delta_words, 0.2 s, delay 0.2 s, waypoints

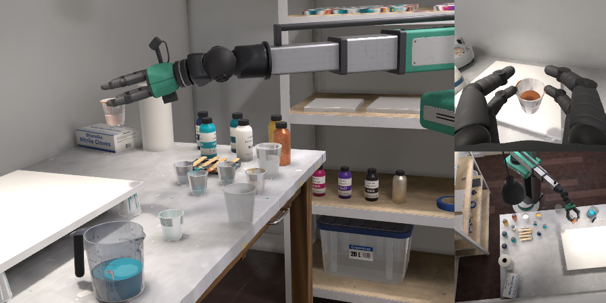R -261 194 1294, -97 22 14, 14 -1 99, 44, tips 18 -31 146, 18 30 146, -18 31 146, -18 -31 147. Camera 511, -1 26 97, 100 5 0

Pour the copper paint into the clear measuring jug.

R right 12 near 92 ccw 10 open 1i500500500m500487497r500514497
